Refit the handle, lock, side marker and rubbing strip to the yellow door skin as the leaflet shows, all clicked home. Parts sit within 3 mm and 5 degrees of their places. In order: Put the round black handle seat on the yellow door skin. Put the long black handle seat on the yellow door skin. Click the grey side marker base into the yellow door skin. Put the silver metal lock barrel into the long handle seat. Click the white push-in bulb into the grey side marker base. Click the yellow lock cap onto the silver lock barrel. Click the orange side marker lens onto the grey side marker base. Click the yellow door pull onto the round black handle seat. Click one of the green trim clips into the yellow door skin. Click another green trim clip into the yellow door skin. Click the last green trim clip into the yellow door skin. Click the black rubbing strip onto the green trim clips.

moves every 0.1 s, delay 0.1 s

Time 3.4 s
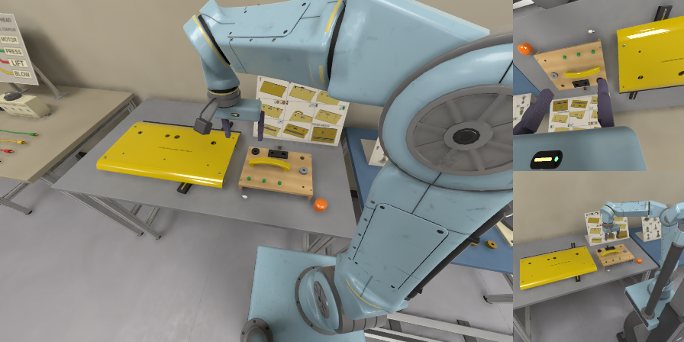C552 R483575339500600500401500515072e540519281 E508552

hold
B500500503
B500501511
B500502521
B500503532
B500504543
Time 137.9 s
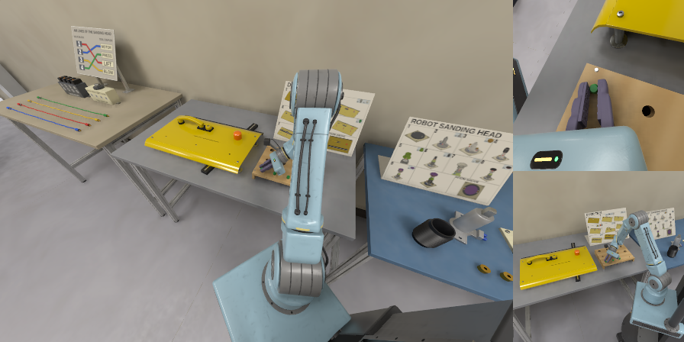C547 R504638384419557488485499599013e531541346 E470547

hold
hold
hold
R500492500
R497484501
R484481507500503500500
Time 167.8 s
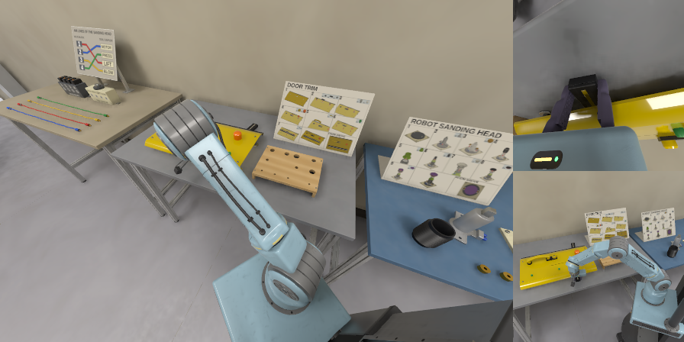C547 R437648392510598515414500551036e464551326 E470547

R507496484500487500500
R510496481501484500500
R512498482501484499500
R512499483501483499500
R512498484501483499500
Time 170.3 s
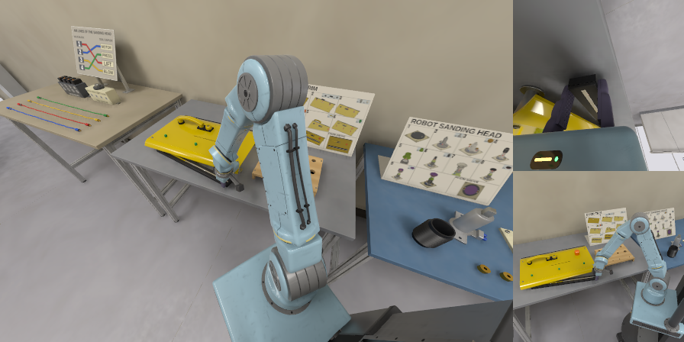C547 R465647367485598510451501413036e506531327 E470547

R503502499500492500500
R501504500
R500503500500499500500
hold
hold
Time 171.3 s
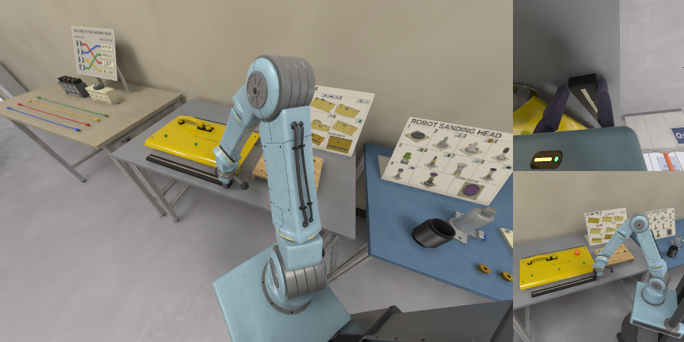C547 R466649366484598507463500407046e509532330 E470547

R499500499
R499499497
R500494498
R500487499
R500483500
R497481501500500500504
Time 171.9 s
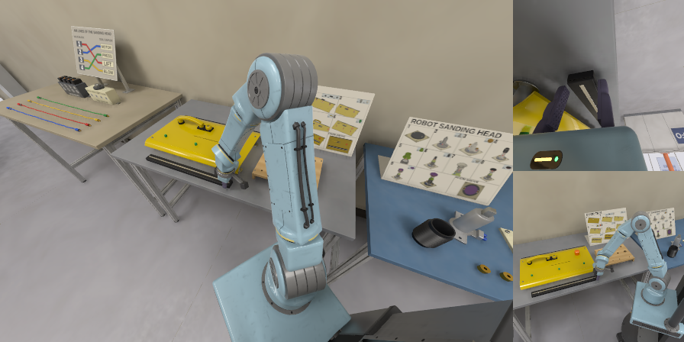C547 R466646365484599507463500407046e510530328 E470547

R484479506499500498500
R469477512498500495500
R458481516497500493500
R454486518497501492500
R452491519497500492500
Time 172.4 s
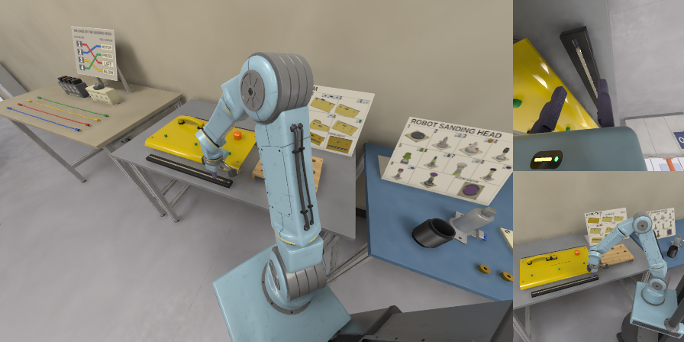C547 R454634370490599504463500407050e505530326 E470547

R450492520497500492500
R450496520497500492500
R451500519497500492500
R453507519497500493500
R458513517497501493500
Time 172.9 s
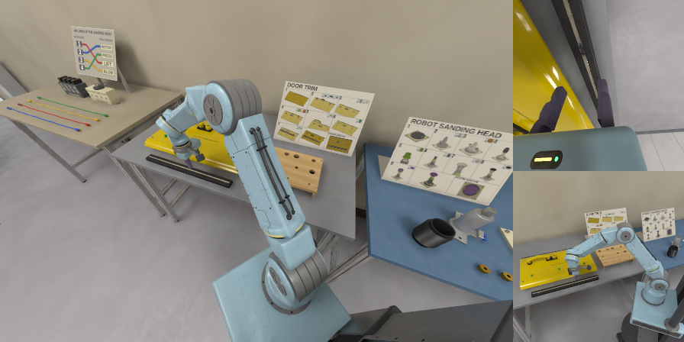C547 R428631380506600498463501407050e484544337 E470547

R471518512498501495500
R484519506499500498500
R495512503
R499504501500500500500
hold
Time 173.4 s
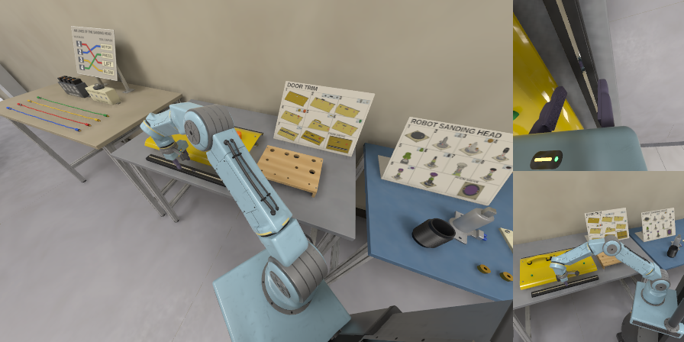C547 R415639386513599495462500407050e470560343 E470547

R500500500
R500502500
R501510500
R501520500
R501523500
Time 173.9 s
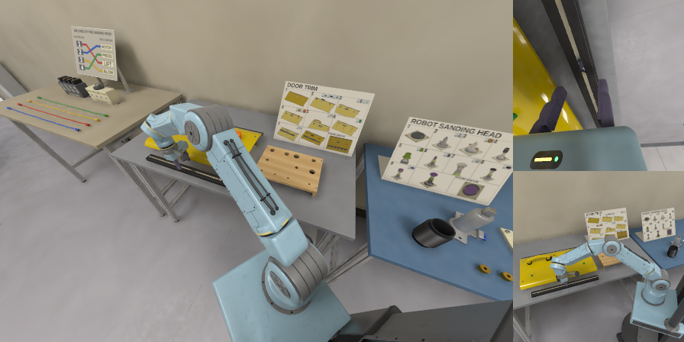C547 R415641386513599495462500407050e470560344 E470547

R502520500
R502512501
R501504503
R501500502
hold
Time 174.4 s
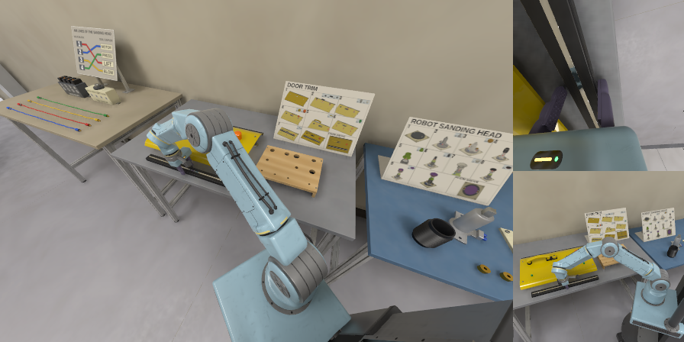C547 R415649386513599495462500407050e469563346 E470547

R500500500
R499500500500499500474
R500500500
R500500500500500500500
hold
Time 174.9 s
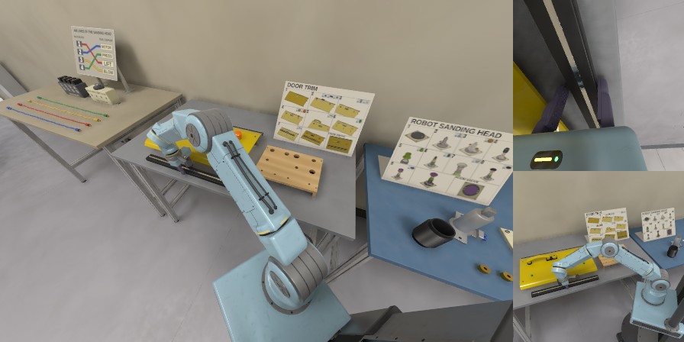C547 R416649387513599495463500407042e469563346 E470547

hold
hold
hold
hold
R500490500
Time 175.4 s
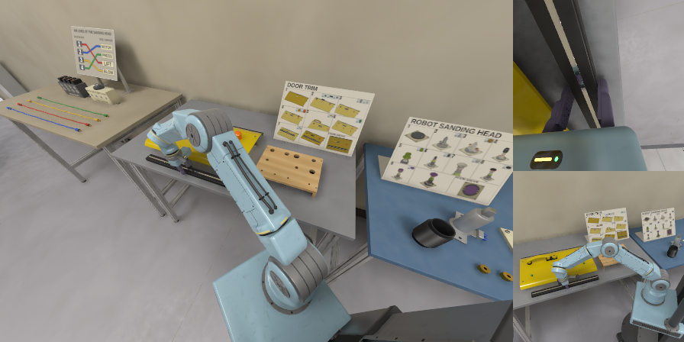C547 R416649387513599495463500407036e469563346 E470547

R500479502
R502465507
R503458512500501500500
R503463512500508500500
R503476510500514500500
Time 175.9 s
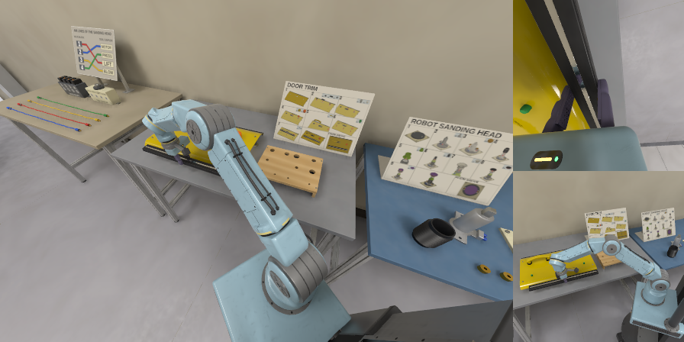C547 R416634390513599495461500408036e471560344 E470547

R502485509500517500500
R502487508500518500500
R501488507500519500500
R502489507500519500500
R502490508500519500500
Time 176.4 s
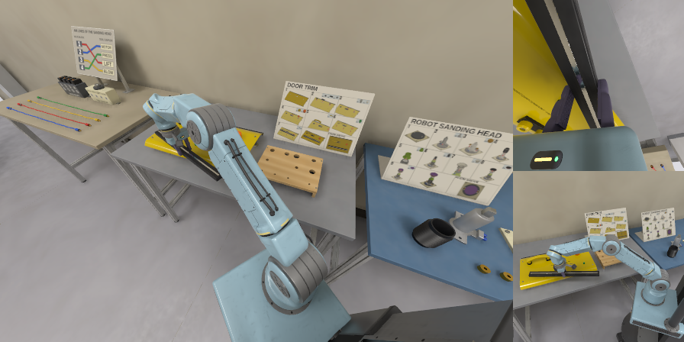C547 R418626394511599491432500426036e471560344 E470547

R502491507500518500500
R501491507500518500500
R501491507500518500500
R502492508500518500500
R502492507500518500500
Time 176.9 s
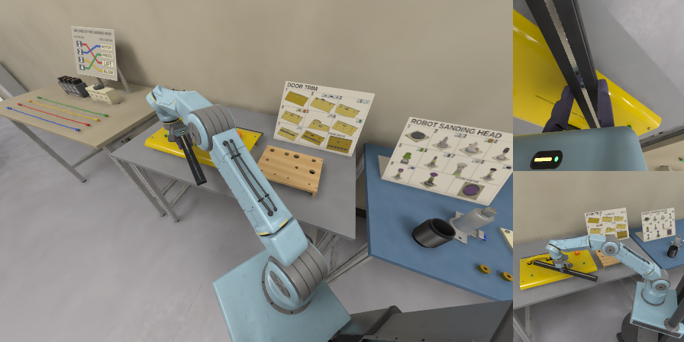C547 R418621398507599488411500454036e471561345 E470547

R502492507500519500500
R501493508500519500500
R502493508500518500500
R502493508500518500500
R502493507500518500500
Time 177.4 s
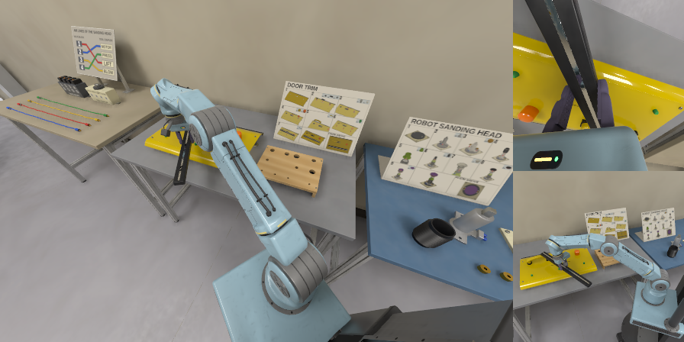C547 R419617402502599487401500488036e471563347 E470547

R502494508500518500500
R502495507500518500500
R501495508500518500500
R501495508500518500500
R502495507500519500500
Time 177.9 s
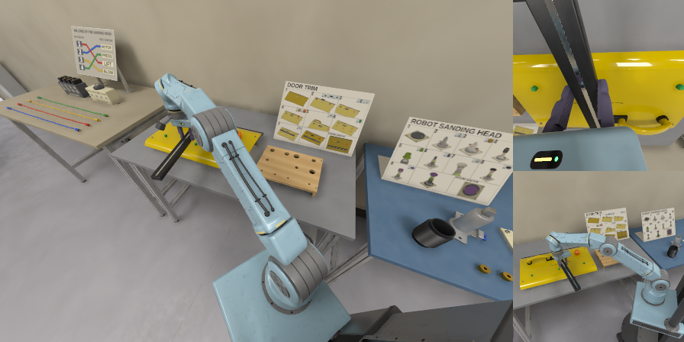C547 R420614407497599487403500523036e471564348 E470547

R503495507500519500500
R502496508500518500500
R502497508500518500500
R501497507500518500500
R502496508500518500500
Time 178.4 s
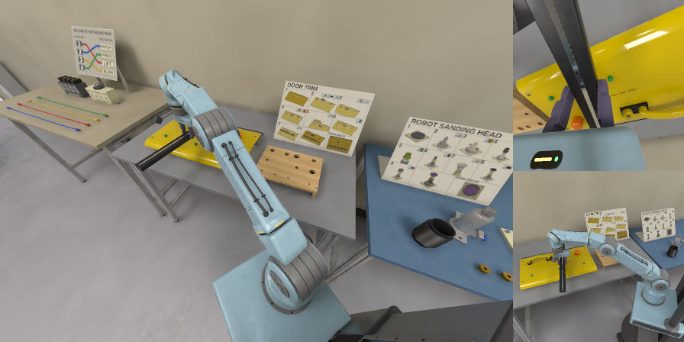C547 R421612411493599489417500555036e472565349 E470547

R502497508500518500500
R502498508500518500500
R501498508500519500500
R502499508500518500500
R502499507500518500500
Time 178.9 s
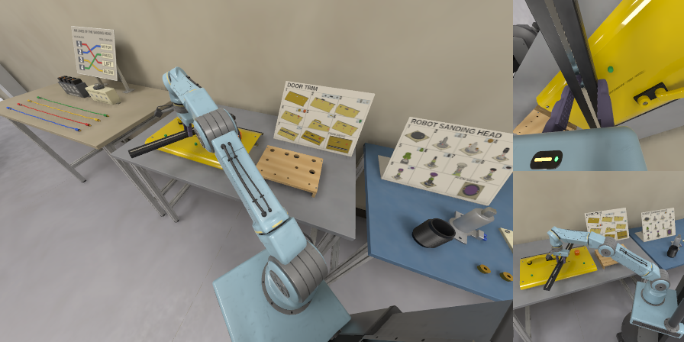C547 R422611415489599492442500581036e472567351 E470547

R502500507500518500500
R502501508500518500500
R502501508500518500500
R502501508500518500500
R502502508500518500500
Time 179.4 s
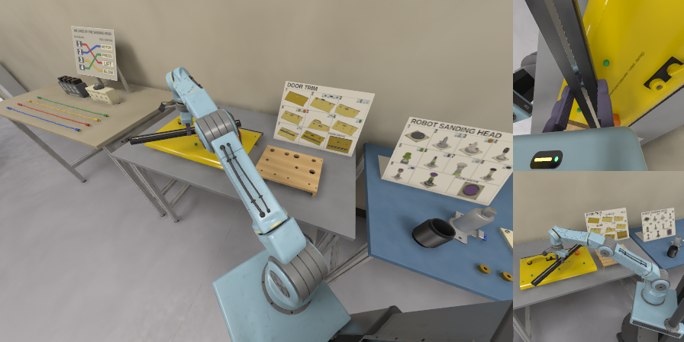C547 R423612419487599497473500596036e472568352 E470547

R502504508500518500500
R502505508500519500500
R502507508500518500500
R503509508500518500500
R502512508500518500500
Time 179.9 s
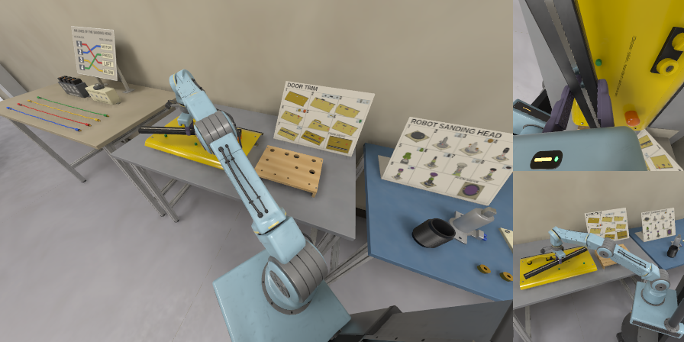C547 R424615424487599501508500600036e471570352 E470547

R502518507500518500500
R502525506500517500500
R502526504500512500500
R501522502500506500500e501502501
R500513501
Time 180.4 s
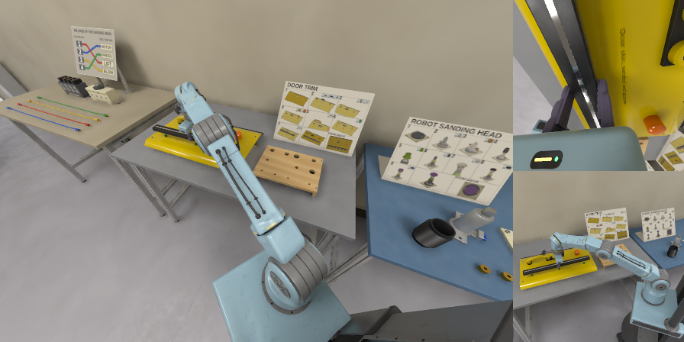C547 R425626427488599505536500593036e469572352 E470547

hold
R500499500
hold
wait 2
R500504499
R501509498500501501500
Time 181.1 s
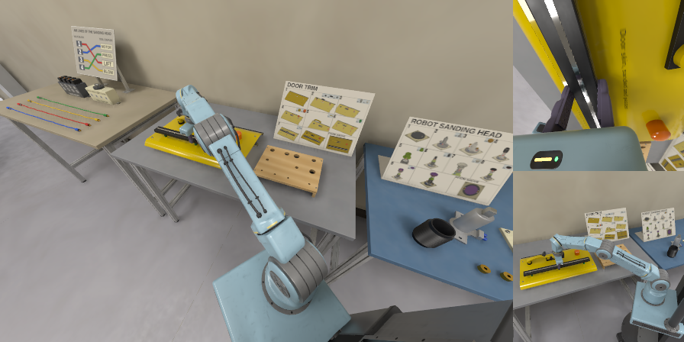C547 R425628427488599505536500593036e470572353 E470547

R500511498
R500509499
R500510500
R500512500
R500513500
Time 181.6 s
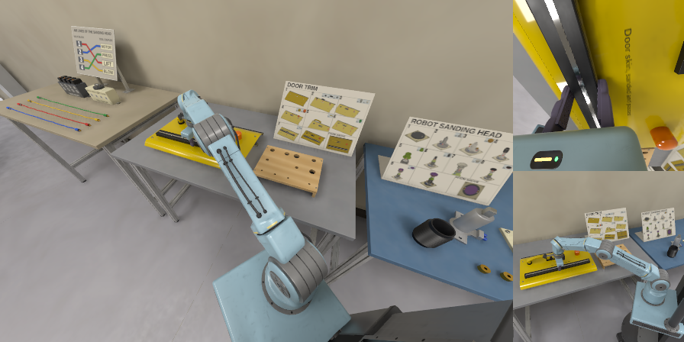C547 R425634427488599505537500593036e469573353 E470547

R500515500
R500516500
hold
hold
R500506499
R500498500
